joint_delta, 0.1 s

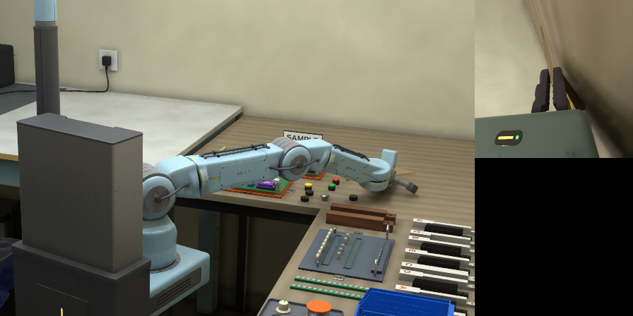R joints 27 81 2 32 -78 -32 -8, 890 -308 21, 95 5 -29, -29 0 -96, 6. Torso joints 491. Base. Camera -1339 -1069 775, 82 48 -30, 52 -86 4

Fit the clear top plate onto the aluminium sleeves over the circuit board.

R500490503520505504483494 B500500500
